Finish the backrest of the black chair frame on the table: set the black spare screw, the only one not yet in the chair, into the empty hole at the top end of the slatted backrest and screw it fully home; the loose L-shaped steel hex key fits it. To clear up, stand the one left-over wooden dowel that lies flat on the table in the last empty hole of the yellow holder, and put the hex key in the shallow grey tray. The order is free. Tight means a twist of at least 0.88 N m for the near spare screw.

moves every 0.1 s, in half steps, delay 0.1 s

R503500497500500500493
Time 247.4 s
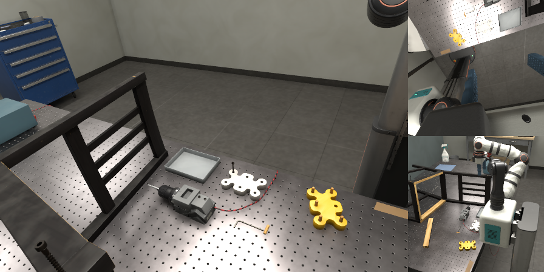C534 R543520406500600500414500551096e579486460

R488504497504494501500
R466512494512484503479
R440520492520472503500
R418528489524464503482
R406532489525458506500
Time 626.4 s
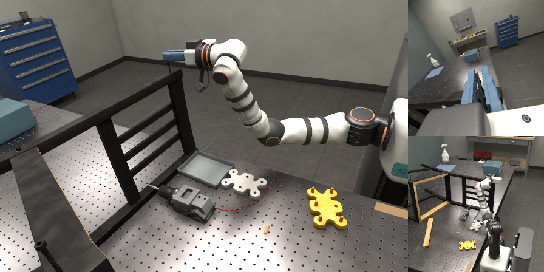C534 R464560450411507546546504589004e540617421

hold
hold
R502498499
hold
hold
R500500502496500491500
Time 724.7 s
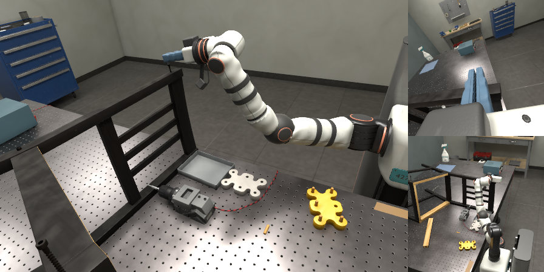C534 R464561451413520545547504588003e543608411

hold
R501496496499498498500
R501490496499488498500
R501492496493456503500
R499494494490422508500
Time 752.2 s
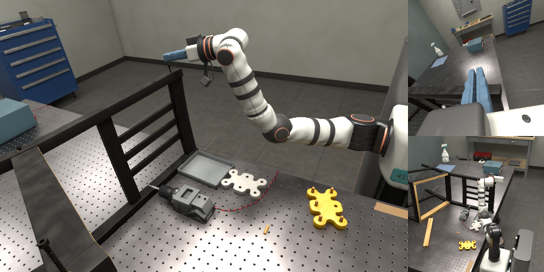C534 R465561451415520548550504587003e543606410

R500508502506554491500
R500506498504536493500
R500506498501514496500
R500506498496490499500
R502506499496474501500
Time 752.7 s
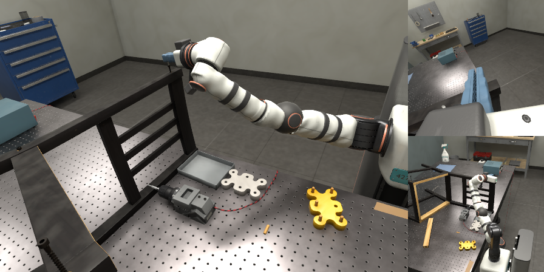C534 R465561451433521572573499568003e546599408

R501506496495466503500
R501506496496468501500
R501504496498474501500
R501504496498478500500
R501504496498486500500
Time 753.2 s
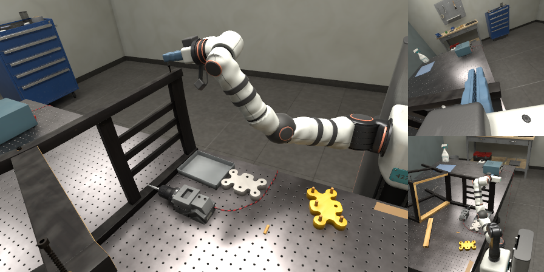C534 R465561451416520551552503585003e543606410

R501504496498494500500
hold
hold
R501496496500498498500
R500490498499488498500
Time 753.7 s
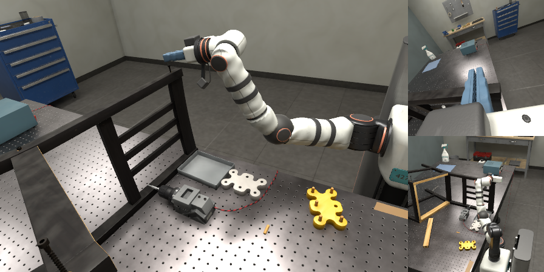C534 R465561450413520545546504589003e543607411

R499492498493454503500
R501494496488418509500
R503494497489406514500
R509494498491410514500
R511494496490424516500
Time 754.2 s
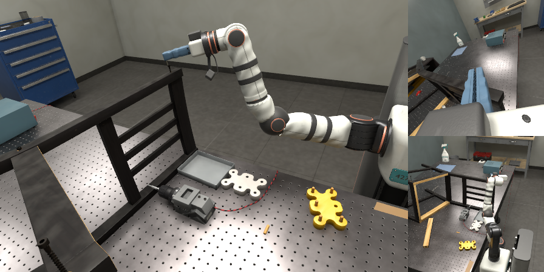C534 R464560450402516487489512599003e543604427

R509494498487446520500
R506496499487462520500
R506500501488466518500
R505500503486466517500
R506500501486472517500
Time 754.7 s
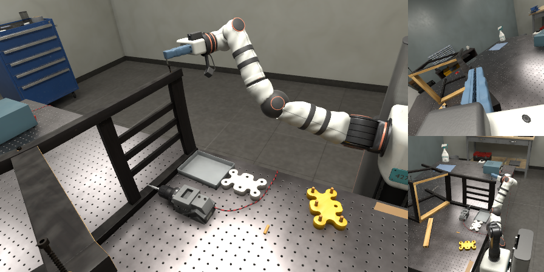C534 R465559450418497443443516581003e548597438

R506504499
R505506497500500502500
hold
hold
hold
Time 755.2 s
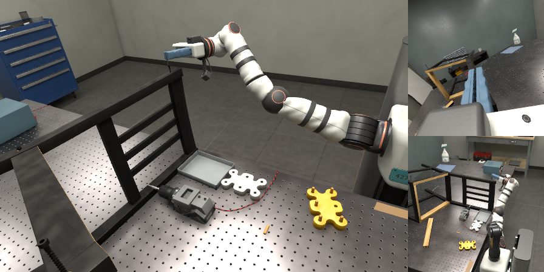C534 R466560450423489437436515575003e547599440

R503502497
hold
R503500497
hold
hold
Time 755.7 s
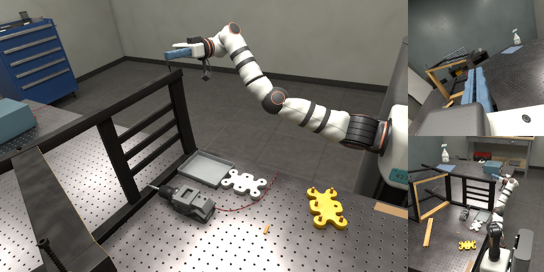C534 R466560450423489437436516575003e547600440

R503504497500502500500
R503504497500504500500
R503504497502506500500
R505502497502506499500
R504502499503504497500
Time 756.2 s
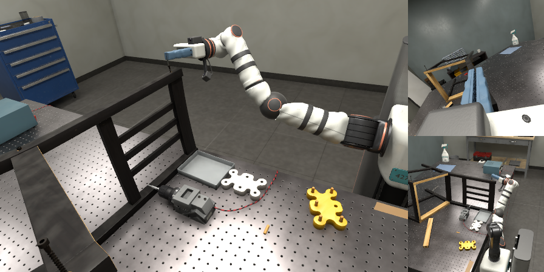C534 R466560450421489439438515577003e545606441

R504504499503504497500
R503504497505504495500
R501504496506502493500
R503500497503502495500
hold
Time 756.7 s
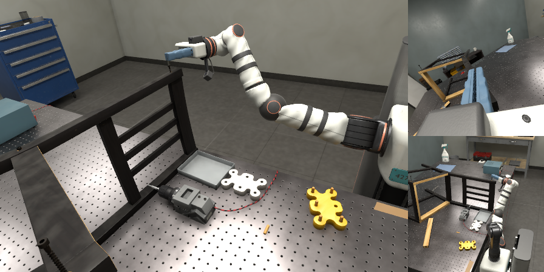C534 R466561450419495442442515580003e545604439

hold
R501502496506502493500
R499504494509504486500
R499506494511506486500
R499506496509508488500
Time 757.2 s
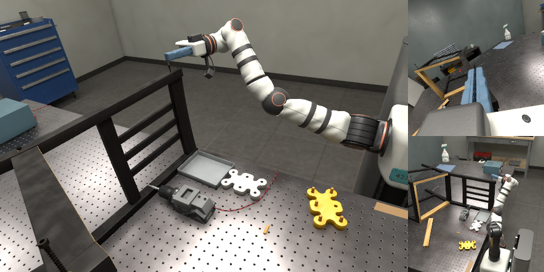C534 R465561450417503444445515582003e548596436

R499506496507516487500
R499506498507528487500
R498508500509542490500
R499506498508550492500
R499506498508556492500
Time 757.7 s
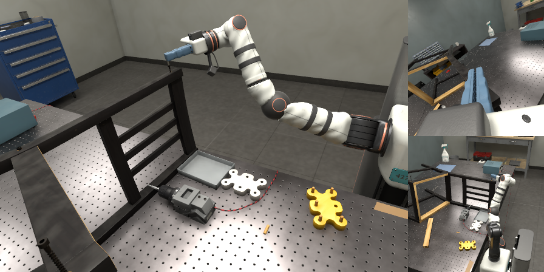C534 R465561450406513468470513595003e543606430

R498506500508566492500
R498508501509580490500
R498508501509586488500
R500508502509584488500
R500508502509574490500
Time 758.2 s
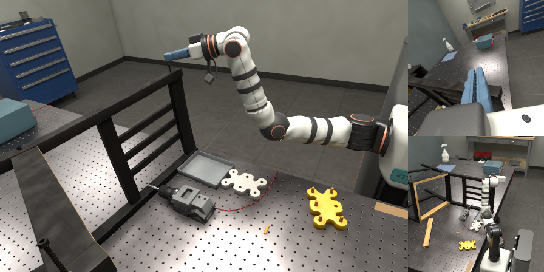C534 R465561450409520535537506593003e542608412

R500508502506562491500
R500508502504554491500
R500506498503536495500
hold
R500506498498490500500
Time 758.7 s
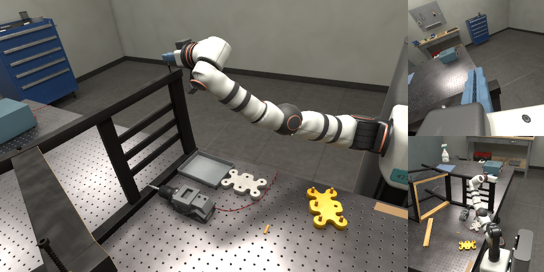C534 R465561451434520573574498567003e547597408

R502506499496472501500
R500506498496466501500
R503506497496470501500
R501504496496474501500
R501504496498478501500
